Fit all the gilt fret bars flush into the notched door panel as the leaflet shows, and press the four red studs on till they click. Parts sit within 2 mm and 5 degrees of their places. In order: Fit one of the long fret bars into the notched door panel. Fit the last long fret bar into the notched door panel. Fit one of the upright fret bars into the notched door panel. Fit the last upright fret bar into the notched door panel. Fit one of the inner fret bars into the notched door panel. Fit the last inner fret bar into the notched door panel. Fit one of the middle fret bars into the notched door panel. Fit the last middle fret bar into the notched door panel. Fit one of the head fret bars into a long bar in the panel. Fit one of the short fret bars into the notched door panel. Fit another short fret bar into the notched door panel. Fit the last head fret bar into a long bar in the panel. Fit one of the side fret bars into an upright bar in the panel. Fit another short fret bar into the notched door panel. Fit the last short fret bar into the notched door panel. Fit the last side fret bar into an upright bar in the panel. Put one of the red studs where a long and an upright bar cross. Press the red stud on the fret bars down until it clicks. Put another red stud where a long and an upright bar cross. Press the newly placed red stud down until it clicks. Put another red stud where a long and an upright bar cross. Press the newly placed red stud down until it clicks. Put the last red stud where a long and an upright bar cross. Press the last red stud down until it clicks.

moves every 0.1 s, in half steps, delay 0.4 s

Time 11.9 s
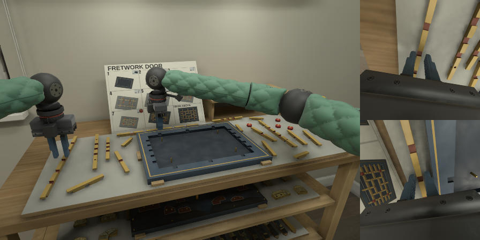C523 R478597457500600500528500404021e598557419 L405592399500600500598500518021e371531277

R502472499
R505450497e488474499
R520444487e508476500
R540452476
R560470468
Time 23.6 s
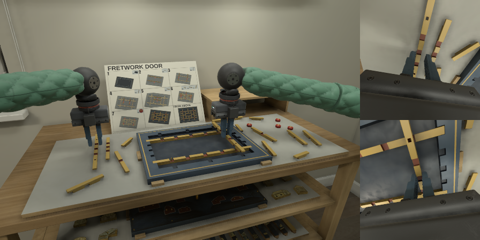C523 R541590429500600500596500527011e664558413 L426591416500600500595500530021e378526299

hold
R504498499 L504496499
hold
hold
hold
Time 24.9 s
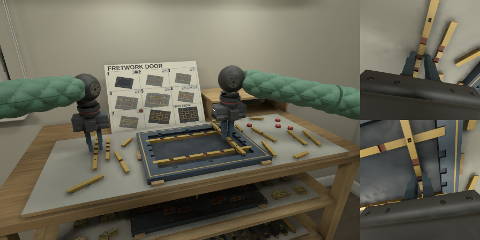C523 R542593429500600500596500528011e665559412 L426596416500600500595500530021e378527300

R502506499
hold
hold
R502504499500500500510 L502496499500500500478
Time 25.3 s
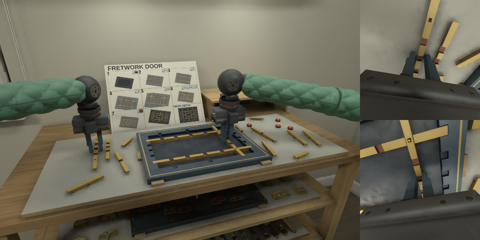C523 R541595429500600500596500528011e665561412 L426597416500600500595500530021e378528300

hold
hold
hold
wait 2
R502484499 L502484499
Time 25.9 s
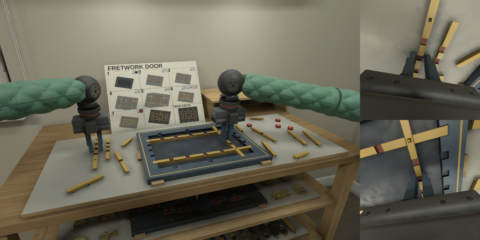C523 R541596429500600500596500528019e665561412 L426597416500600500595500530019e378528300

R502458499 L502460499
R503446503499506502500e493476504 L515444498
R506458514499518504500 L538444497
R509478528498528506500 L564460496e519482535
R510490538500534506500 L585480496e523484542
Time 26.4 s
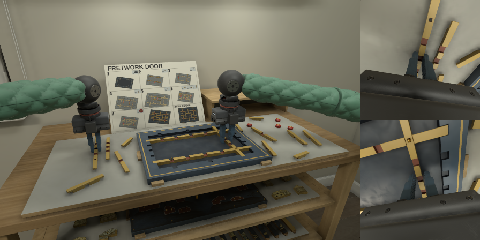C523 R541595430500600500596500528021e665561412 L426596416500600500595500530011e378528300

R510496543500536506500 L595494495e524490547
R510496543500536508500 L598498493e525490549
R510496543502534509500 L596498493
R512498543502536507500 L598496493500502500500
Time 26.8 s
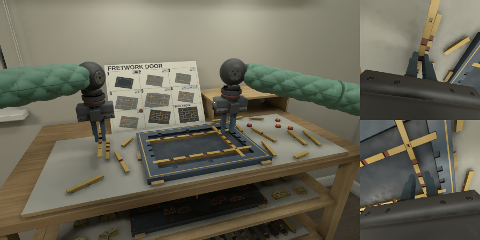C523 R542587433498600500599502516021e665557412 L433586416500600500595500530011e380523302

R512498543502536507500 L600496494e533494558
R512498545502536507500 L596498493e535490556
R512498545502536507500 L593498494e537490557
R510496543503534505500 L585496494
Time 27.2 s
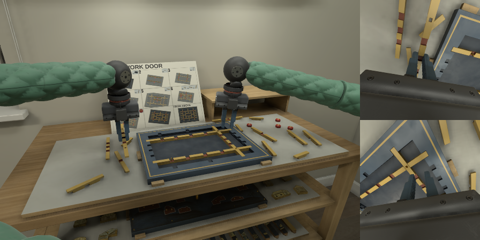C523 R544586444492600501599509485021e668558411 L456586415499600500595501530011e386519312

R510496545505536506500 L574504495
R508496544505536506500 L556520496
R510496543505534506500e500502500 L532522497
R510496545507536506500e498498501 L513512498
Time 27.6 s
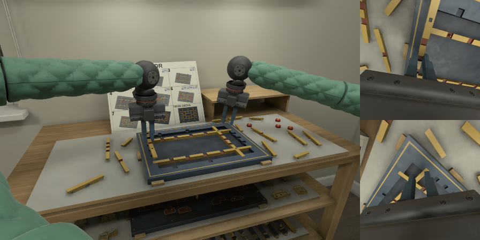C523 R547587454488599505590513459021e670559410 L477586414499600500596501529011e393516323

R510496545507536506500
R510496543505536504500
R512496543505536504500 L499496498
R512496545507536504500
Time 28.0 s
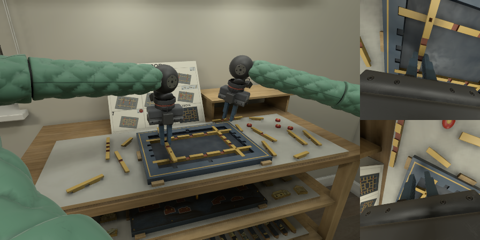C523 R549587463486598510578517440021e670559410 L487589414499600500596501529011e396517328

R510498545507536504500
R509496540507534504500
R509506532508532502500
R510522524506526502500
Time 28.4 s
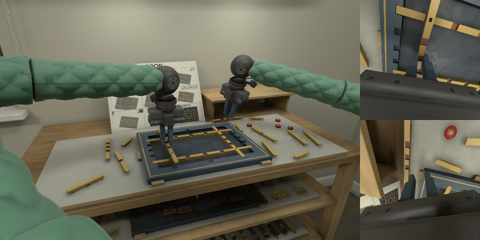C523 R552586475487597519554523419021e670558410 L488590414499600500596501529011e396517328

R504524514504516501500
R503510505e491502503
Re491500503
hold
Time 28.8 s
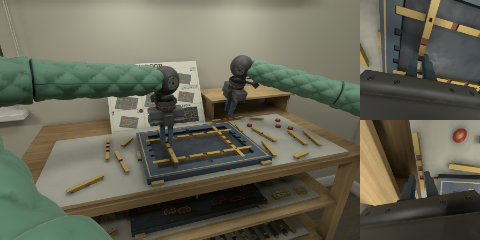C523 R554587483490596526534528410021e669559410 L488590414499600500596501529011e396517328

R499498498
hold
hold
R497496497 L497496497
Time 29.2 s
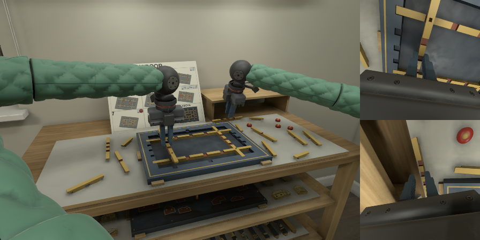C523 R554591485491596528528530409021e669560410 L488590414499600500596501529011e396517328

hold
L499498498
hold
hold
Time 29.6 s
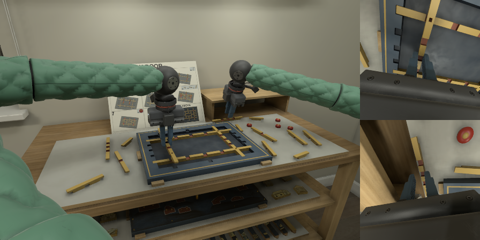C523 R554591485491596528528530409021e669560410 L488590414499600500596501529011e396517328

R499510498 L501502498
R497522497 L501510498501502498500
R497526497 L499512498
R499520498 L499512498
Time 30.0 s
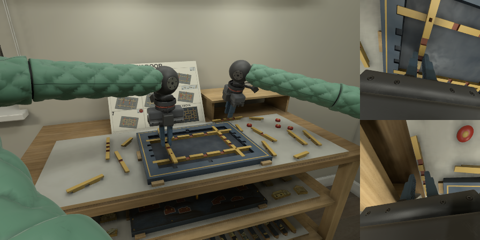C523 R554591485491596528528530409021e669560411 L487590413499600500596501529011e396517328

R501510498 L501512498
L501510498
L501510498e505506510
L501510498
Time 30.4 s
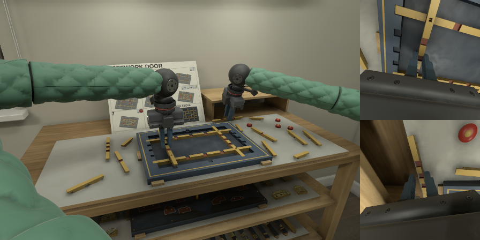C523 R553596484491596528528529409021e669563410 L487592414500600500596500529011e396519328

R501500498 L501506498
hold
hold
R501500498498500499479 L501502498500500500510
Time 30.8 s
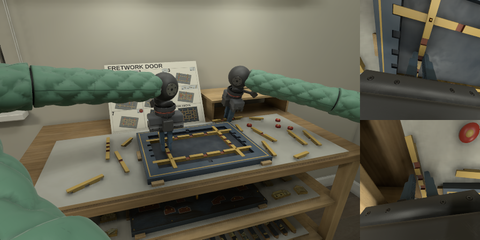C523 R553596484491596528528530409021e669563410 L487595414500600500596500528011e396519328

hold
hold
hold
R500486500 L499482498
R500464500 L499456498
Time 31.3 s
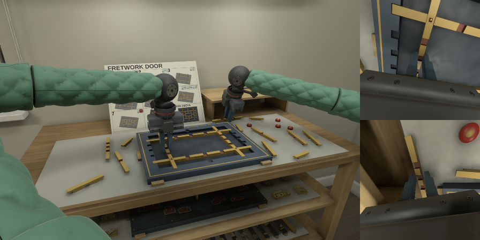C523 R553596484491596527528529408013e669563410 L487595413500600500596500528014e396520329

R497446491501494498500e488476507 L487446500
R492440477499482498500 L464458502
R485454464496472499500 L436476504e481502473
R478478454494466498500 L414490508
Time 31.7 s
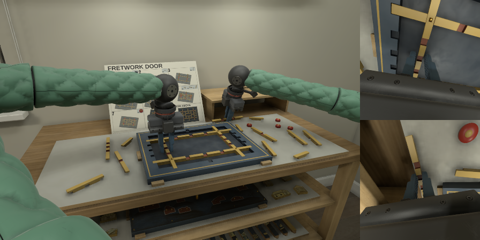C523 R553595485491596527528529408011e668562411 L487594414500600500596500528021e396518328

R477496450493464496500 L405496510
R477500450493466496500 L403500509
R478498448493464496500 L402498509e478514468
R478496448495464496500 L402496509
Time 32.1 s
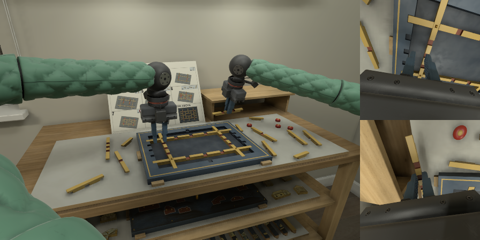C523 R551585479488596524542527414011e668558411 L477586415500600500596500528021e391517320

R480496448495466496500 L408496508
R480498448495464494500 L412498509
R479498450495464494500e479500508 L429508508e492514491
R480498448495464494500e481498507 L446528505
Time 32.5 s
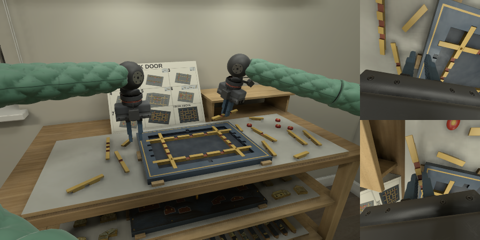C523 R546585468486598516565521427011e667558411 L456586417501600500596499528021e385520311

R480496448495464494500 L468528503
R481498451495464494500 L490514499
R484498449495464494500
R484498449498464493500 L502496499
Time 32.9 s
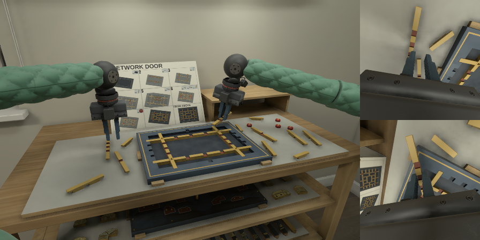C523 R541585457487599509583516447011e665557412 L438588419501600500596499528021e381524306

R482498449498466493500
R481498451498466493500
R483498451500464494500
R483496451500464494500e472498509
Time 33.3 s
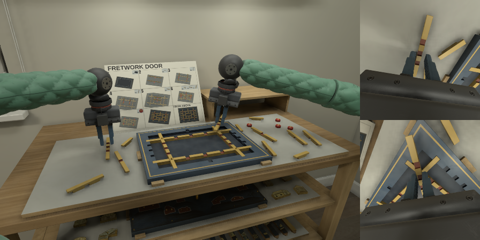C523 R537585448489599504594512468011e663557413 L435592419500600500596500528021e381525305

R483496451500464494500e468494509
R484496456500466494500e472496509
R488508463500468494500
R491530472501474496500
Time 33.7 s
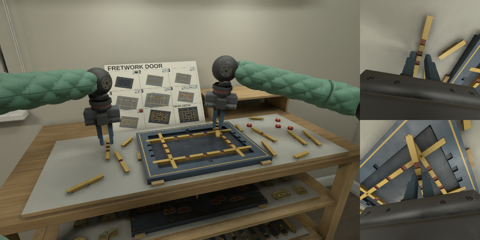C523 R533585437494600501600506494011e658557415 L435592419500600500596500528021e381525305

R494532484501484498500
R500516492
hold
R502496499500500500500
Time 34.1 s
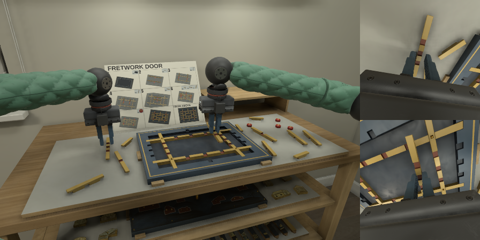C523 R529586428499600500598501521011e653556416 L435592419500600500596500528021e381525305

hold
hold
hold
R504496499 L504496499
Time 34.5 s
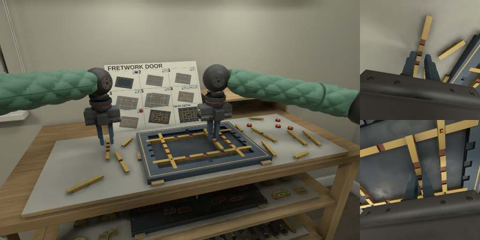C523 R528591425500600500596500528011e652558416 L435592420500600500596500528021e381525305

hold
R504498499 L504496499
hold
hold
R501498498 L501508498
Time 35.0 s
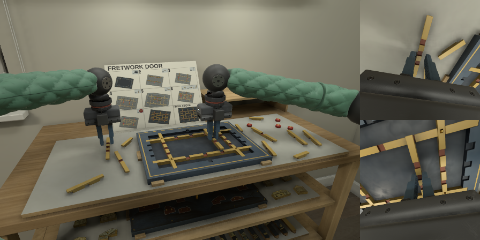C523 R529590426500600500596500528011e652558416 L435592420500600500596500528021e381525305

R501502498 L501520498501502502500
R502506499 L501524498e504510516
R502510499 L501518498500500500500e504510516
R502510499 L502508499e504508514
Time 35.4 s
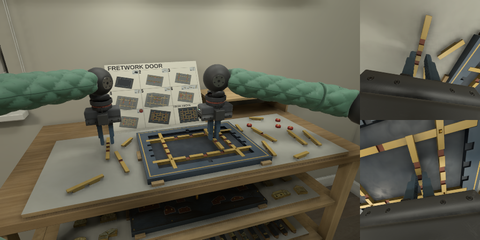C523 R529591426500600500596500528011e653558416 L435592420500600500596500528021e381525305

R502512499
R502510499 L502496499
R502510499
hold
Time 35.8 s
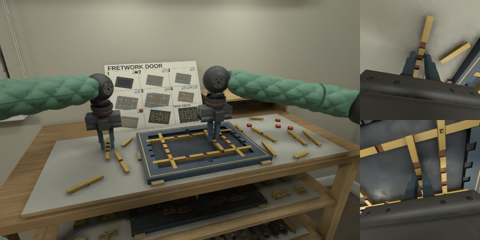C523 R529593426500600500596500528011e653559416 L435597420500600500596500528021e381527306

hold
hold
R502506499500500500510 L502496499500500500479
L502496499
